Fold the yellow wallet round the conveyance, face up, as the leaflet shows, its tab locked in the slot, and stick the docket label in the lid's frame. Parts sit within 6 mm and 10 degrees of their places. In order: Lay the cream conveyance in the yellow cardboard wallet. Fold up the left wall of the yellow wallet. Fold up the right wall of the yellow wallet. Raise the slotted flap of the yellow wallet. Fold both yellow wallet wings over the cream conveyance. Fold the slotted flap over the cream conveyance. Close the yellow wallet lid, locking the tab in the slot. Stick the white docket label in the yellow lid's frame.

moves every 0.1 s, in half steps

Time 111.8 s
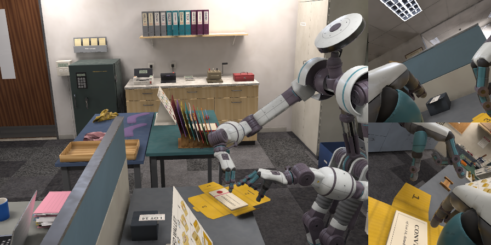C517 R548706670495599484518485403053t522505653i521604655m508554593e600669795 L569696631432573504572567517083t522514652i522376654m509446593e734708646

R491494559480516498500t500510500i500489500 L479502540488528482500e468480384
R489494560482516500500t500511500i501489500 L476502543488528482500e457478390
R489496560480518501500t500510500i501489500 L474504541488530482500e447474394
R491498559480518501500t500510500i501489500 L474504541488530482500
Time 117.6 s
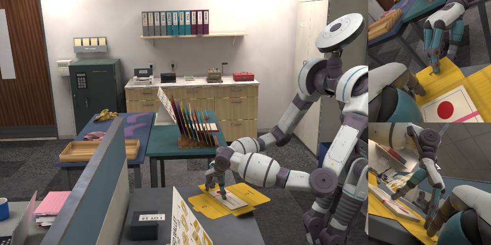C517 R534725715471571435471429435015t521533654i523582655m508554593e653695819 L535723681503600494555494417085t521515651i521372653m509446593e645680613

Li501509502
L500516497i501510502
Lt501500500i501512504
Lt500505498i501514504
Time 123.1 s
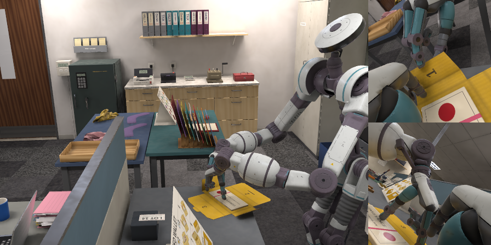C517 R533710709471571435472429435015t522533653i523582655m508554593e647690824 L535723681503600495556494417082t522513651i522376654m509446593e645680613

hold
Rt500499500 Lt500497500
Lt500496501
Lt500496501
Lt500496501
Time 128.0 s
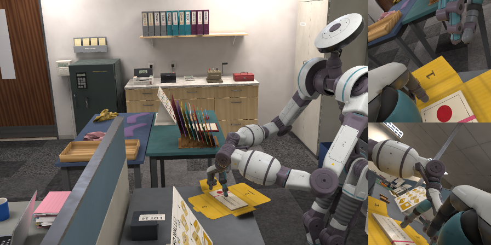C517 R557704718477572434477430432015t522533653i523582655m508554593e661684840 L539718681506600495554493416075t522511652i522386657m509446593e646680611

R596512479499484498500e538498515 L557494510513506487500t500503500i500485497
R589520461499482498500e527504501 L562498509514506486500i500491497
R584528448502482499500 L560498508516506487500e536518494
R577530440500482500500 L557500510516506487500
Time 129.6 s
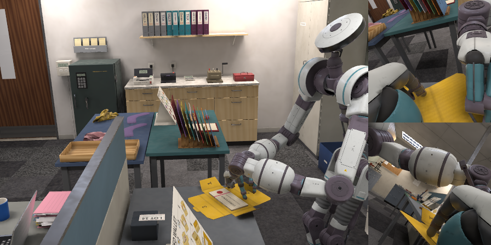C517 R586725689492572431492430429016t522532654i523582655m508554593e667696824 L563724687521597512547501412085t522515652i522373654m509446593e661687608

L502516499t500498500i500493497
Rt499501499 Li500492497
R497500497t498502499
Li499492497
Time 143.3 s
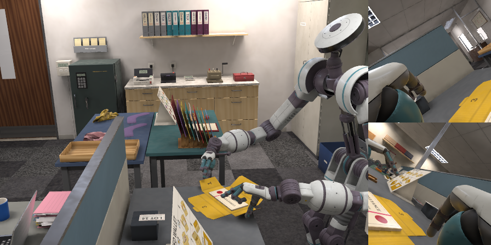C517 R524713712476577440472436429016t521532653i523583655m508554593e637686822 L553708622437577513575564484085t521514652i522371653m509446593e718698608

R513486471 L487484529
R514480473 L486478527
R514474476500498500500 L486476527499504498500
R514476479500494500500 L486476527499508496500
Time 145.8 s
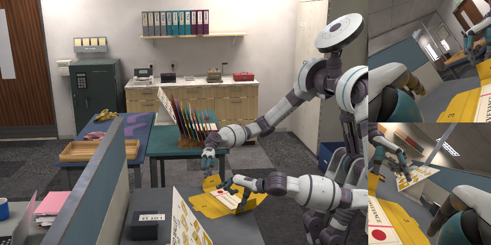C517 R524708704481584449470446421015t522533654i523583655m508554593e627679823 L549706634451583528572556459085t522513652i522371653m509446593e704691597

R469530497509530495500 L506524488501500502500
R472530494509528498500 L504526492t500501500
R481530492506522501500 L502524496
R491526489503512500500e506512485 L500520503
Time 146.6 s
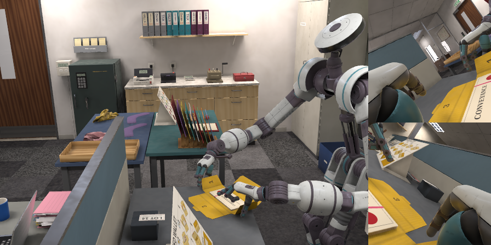C517 R517718702473587459452451427015t521534654i523583655m508554593e626681820 L550713633450582528571557460086t522514652i522371653m509446593e705692598

hold
Rt500499500
R500500500
R497494503499500498500
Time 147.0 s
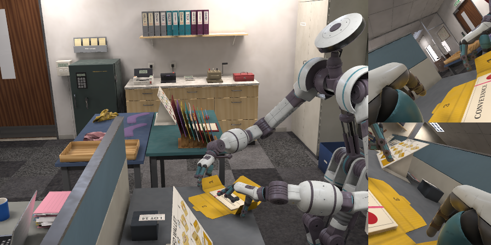C517 R517719702473587459452451427014t521534654i523583655m508554593e627681820 L550713633450582528572557460086t522514652i522371653m509446593e705692598

R494486505496500498500t500498500 L499498498
R492484506488500494500 L499498498501502502500
R493490508481500490500t500500499 L500498500503504503500
R495498509476500486500 L498498501503506503500
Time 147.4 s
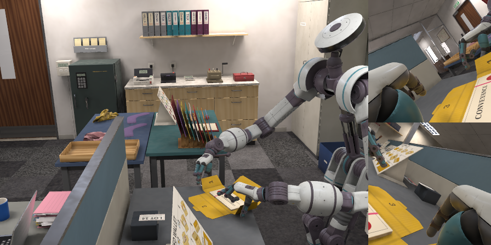C517 R516716703477585453450448431016t521532653i523583655m508554593e626680820 L549713633450581529570558459086t522514652i522371653m509446593e705692598

R493502508470500486500 L498498501501506504500
R495504507469502484500 L501498502501506504500
R497506505470502486500t500500501 L503500503503506503500
R498506501476500489500 L500498503503504503500
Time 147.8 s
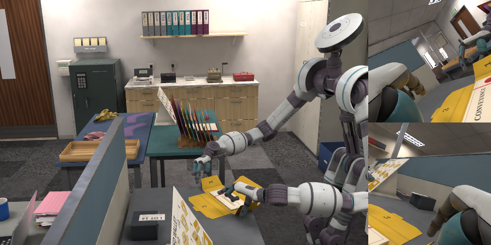C517 R516716704485575435443440443015t521533653i523583655m508554593e630686816 L550712634449580533567561457086t522514652i522371653m509446593e705692598

R502512493484500493500 L497502505501502502500
R503512487492500496500 L495502509
R505512483 L493500511
R506504482 L494498512
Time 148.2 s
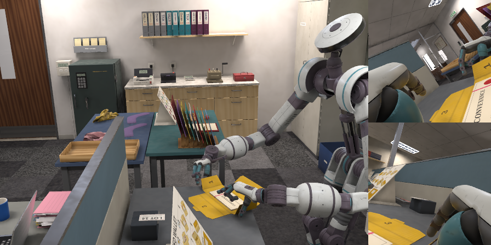C517 R516718701488570429441438448015t521533654i523583655m508554593e633690810 L548713635449579534566561456086t522514652i522371653m509446593e703693599

R507496484 L494496512
R507490487 L494494512t500499500
R507486487 L494490512
R507486489 L494486512
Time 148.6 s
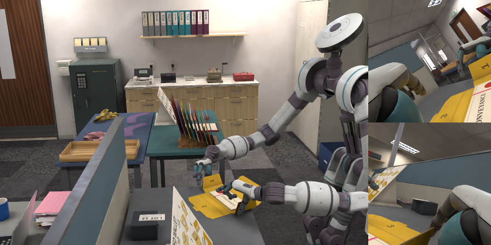C517 R518716698488570430441438448015t520533654i523583655m508554593e632690811 L547711638449579533566561456087t520515651i522371653m509446593e702693600

R507486487t502500500 L494486512
R507486487t503500499 L493486513
R507488487 L491488515t502496502
R507492487 L491490515
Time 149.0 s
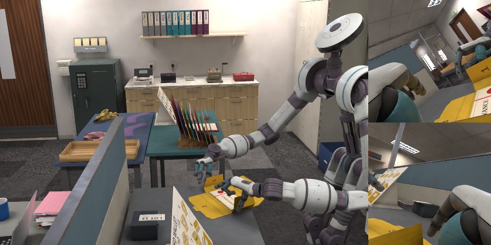C517 R519713696488570430441438448016t520532653i523583655m508554593e632689812 L546708640449579533566561456087t520516651i522371653m509446593e700693600

R507492487t503501500 L494494512t502495502
R505496491e497496505 L496498508t502495501
hold
Rt503500501
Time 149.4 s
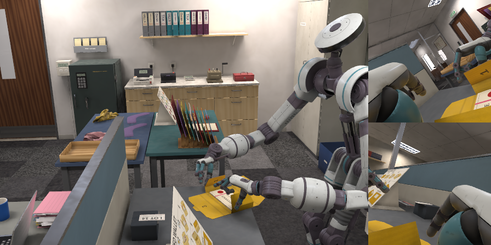C517 R520712694488570430441438448015t521533653i523583655m508554593e631688812 L545707642449579533566561456084t522512652i522371653m509446593e699693600

hold
hold
Lt501498500
Lt502496501
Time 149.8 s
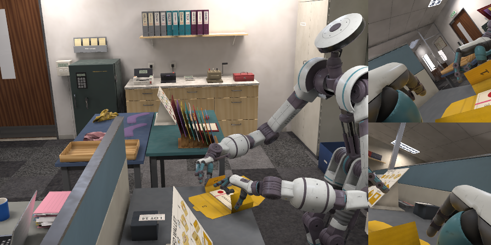C517 R520712694488570430442438448015t522533653i523583655m508554593e631688812 L545707642449579533566561456084t522512652i522371653m509446593e699693600

hold
Lt501497501
hold
Rt501499500
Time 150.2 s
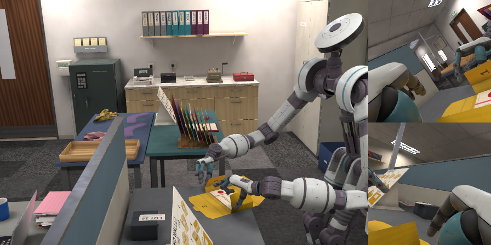C517 R520712694488570430442438448015t522533653i523583655m508554593e631688812 L545707642449579533566561456082t522511652i522371653m509446593e699693600

Lt501497501
Lt501498500
Lt500498500
hold
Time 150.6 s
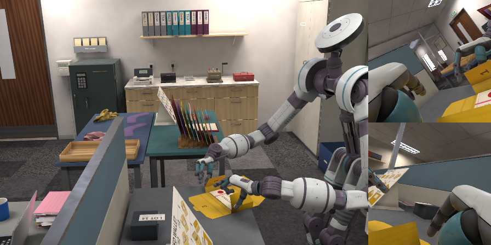C517 R520712694488570430442438448015t522533653i523583655m508554593e631688812 L545707642449579533566561456081t522510652i522371653m509446593e699693600

hold
hold
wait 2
Rt500499500
hold
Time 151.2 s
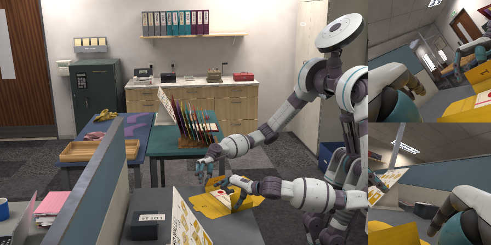C517 R520712694488570430442438448016t522532653i523583655m508554593e631688812 L545707642449579533566561456081t522509652i522371653m509446593e699693600

hold
Rt501500500
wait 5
Rt501501500
hold
hold
hold
Lt501499501
hold
Lt502499500
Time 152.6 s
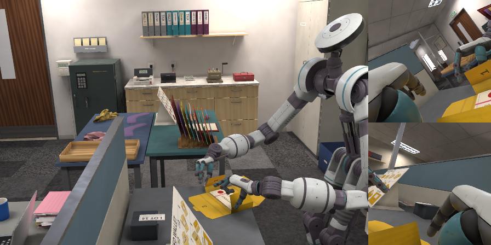C517 R520712694488570430442438448016t521532653i523583655m508554593e631688812 L545707642449579533566561456081t522509652i522371653m509446593e699693600

Lt501499500
hold
Lt501498501
hold
Lt501498500
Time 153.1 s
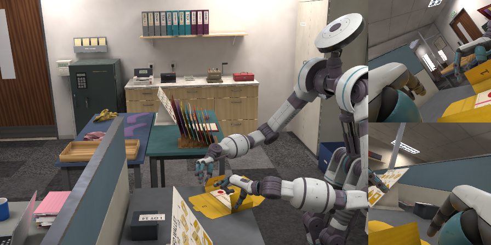C517 R520712694488570430442438448016t521533653i523583655m508554593e631688812 L545707642449579533566561456080t522509653i522371653m509446593e699693600

L500500500t501499500
hold
Lt501500500
hold
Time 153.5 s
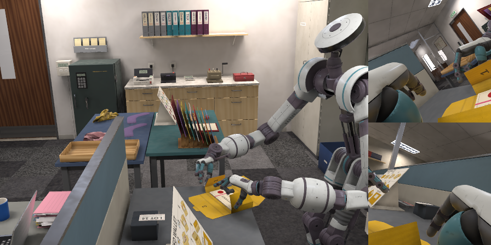C517 R520712694488570430442438448016t521533653i523583655m508554593e631688812 L545707642449579533566561456081t522509652i522371653m509446593e699693600

hold
Lt501499500
Lt501497501
Lt500498500
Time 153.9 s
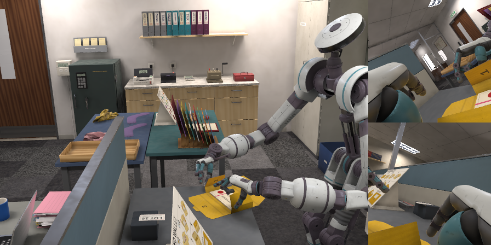C517 R520712694488570430442438448016t521533653i523583655m508554593e631688812 L545707642449579533566561456080t522509652i522371653m509446593e699693600

Lt500499500
hold
hold
hold
hold
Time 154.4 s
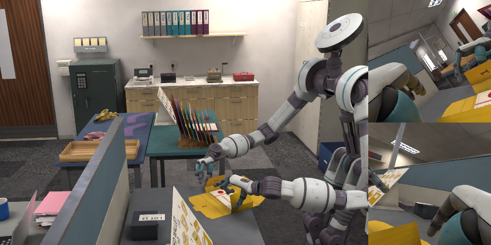C517 R520712694488570430442438448016t521533653i523583655m508554593e631688812 L545707642449579533566561456081t522509652i522371653m509446593e699693600

hold
hold
hold
hold
hold
Rt502501500
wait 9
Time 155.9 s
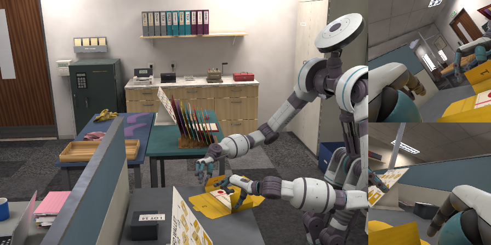C517 R520712694488570430442438448015t522533654i523583655m508554593e631688812 L545707642449579533566561456081t522509652i522371653m509446593e699693600

Rt501501501
hold
Rt501501500 Lt501499500
hold
hold
Lt501500500
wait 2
R500500497 L500500503
R502500493t500500499 L498502504
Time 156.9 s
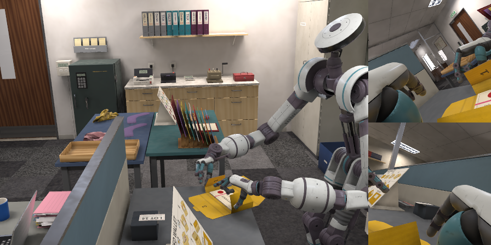C517 R520712694488570430441438448015t522533653i523583655m508554593e631688812 L545707642449579533566561456081t522509652i522371653m509446593e699693600

R504500489 L498502504
R506502488 L498502504
R503502495 L500502500
R498502507 L505502493
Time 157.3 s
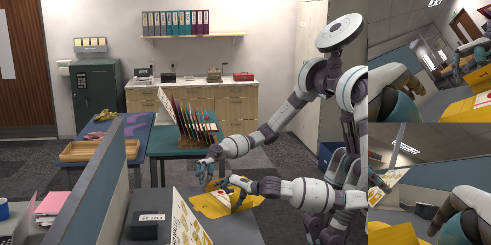C517 R521712692488570430441438448015t521533652i523583655m508554593e631688812 L545707643449579533566561456081t522509652i522371653m509446593e699693600

R495498519t502499501 L507498487t502500500
R496494527 L509494482
R506484526 L506484485
R519474523 L504474492500502500500
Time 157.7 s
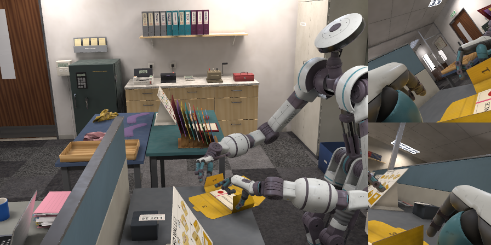C517 R521711697488570430441438448016t522532653i523583655m508554593e632688815 L547706639449579533566561456081t524510651i522371653m509446593e701692598

R527470514498494504500t500501500 L497474505495506494500t499503501
R529476504498486510500t499500500 L491484518489512486500t498504501
R532484495494480512500t499500500 L486492527485516481500t498503500
R532486492494476515500 L484498531484518477500
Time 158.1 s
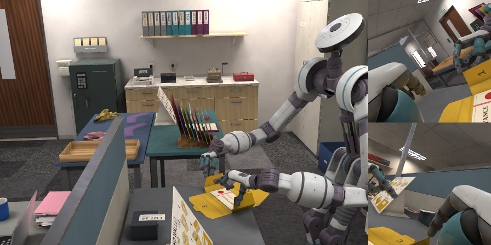C517 R527705699490568427450433444015t521533653i523583655m508554593e636688817 L545702643458585531567552447085t522514652i522371653m509446593e693688593

R532488489496476514500 L484498534484516477500
R529488484496480511500 L484496534485514481500
R528494477497488505500 L485498533491510489500
R525500474498494501500 L484500531
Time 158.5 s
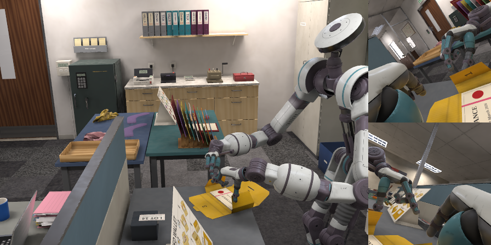C517 R534703695494565425464428440015t521533653i523583655m508554593e637691813 L543703650473593526567538436086t521514652i522371653m509446593e680683592

R518500481e502502499 L488500523
R508500491e500498503 L493498511
hold
hold
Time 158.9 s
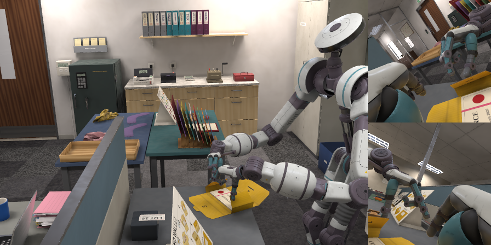C517 R536703693495565425464428440015t521533653i523583655m508554593e637691813 L541702653473593526566538435086t521514652i522371653m509446593e678684593

hold
Rt501500500
Lt501499500
R503500500500498503500 L501498507499500498500
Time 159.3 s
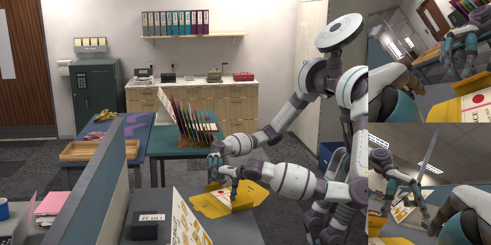C517 R536703693495565425465428440015t521533653i523583655m508554593e637691813 L541703653473593526567537435085t521514652i522371653m509446593e678684593

R507500499502496506500 L499494514497504497500
R510502497505494509500 L496494521495506497500
R511502494504490512500 L495500525493508495500
R511504491504488515500 L493508526492510493500
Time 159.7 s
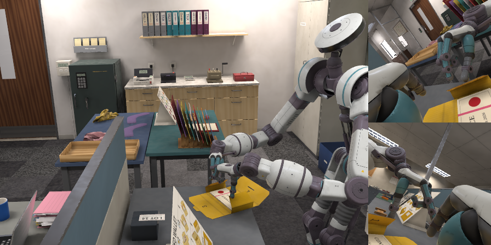C517 R538704692494567426474427436015t521533653i523583655m508554593e637691813 L541702657477595523564533431085t522514651i522371653m509446593e673683594

R511506488505488516500 L493516523491512492500t500499500
R511508488508486519500 L495518522488512492500t500498500
R510506490508484519500t500499500 L498520523488514492500t500496500
R510506490509484521500 L498520520490514490500t501495501
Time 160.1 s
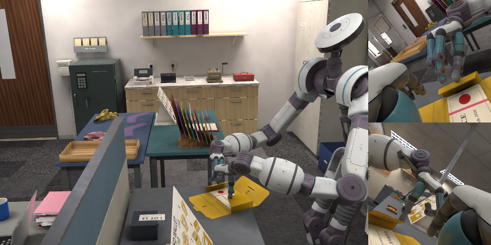C517 R540705690492570429491428431015t522533653i523583655m508554593e635691811 L540707662485597517559523422083t522511651i522371653m509446593e666681596

R511508491509484521500 L497522518490514490500t501495501
R511508491509482521500 L498524517488514492500t500497501
R511510491509482521500 L501524517488514492500
R509510492508484519500 L501524514488514492500
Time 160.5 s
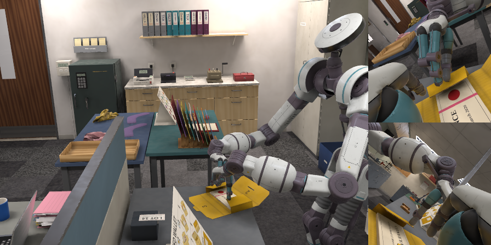C517 R543707688489573432509433427015t521533653i523583655m508554593e632689810 L540711665492599511552513416080t522508652i522371653m509446593e659679598

R509510495508486516500 L502522512490512490500
R505506496506490511500 L501516507493508495500
hold
R502502499 L500500500500500500500
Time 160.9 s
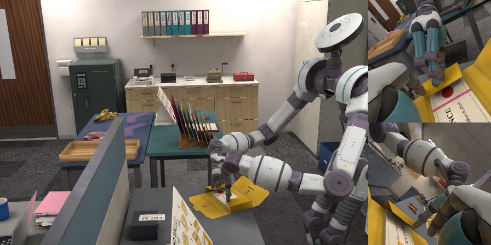C517 R544708687487574434520437425015t521533653i523583655m508554593e630689809 L541715666496600506547507412079t522508653i522371653m509446593e655677599

hold
L500500500t501499500
hold
hold
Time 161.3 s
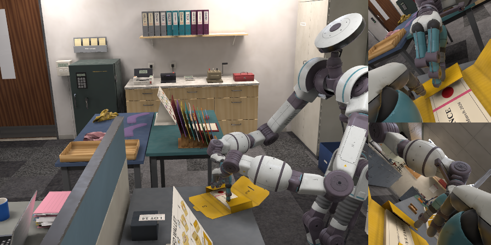C517 R544709687487574434520437425015t521533653i523583655m508554593e630689809 L541714666496600506547507412078t523507653i522371653m509446593e655677599

Lt501498501
Lt500501500
hold
Rt501499501 Lt500501500
Lt500499500
Lt500499500
Lt500501500
